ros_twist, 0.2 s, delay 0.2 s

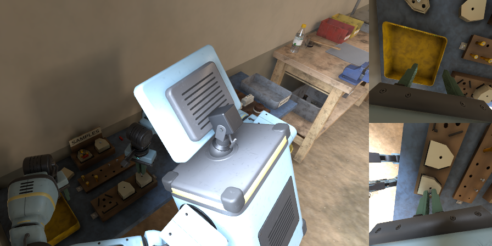R 407 53 98, 0 1 -100, 95 33 0, 8. L 537 348 98, -1 0 -100, -18 -98 0, 62. Base. Camera -72 498 973, 40 -61 -68, -79 -61 7

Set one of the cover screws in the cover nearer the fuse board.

right_twist: {linear: {x: 0.000, y: 0.000, z: -0.038}, angular: {x: 0.00, y: 0.00, z: 0.00}}
right_gripper: {position: 0.000}
left_twist: {linear: {x: 0.000, y: 0.000, z: 0.000}, angular: {x: 0.00, y: 0.00, z: 0.00}}
left_gripper: {position: 0.062}
cmd_vel: {linear: {x: 0.000, y: 0.000}, angular: {z: 0.00}}
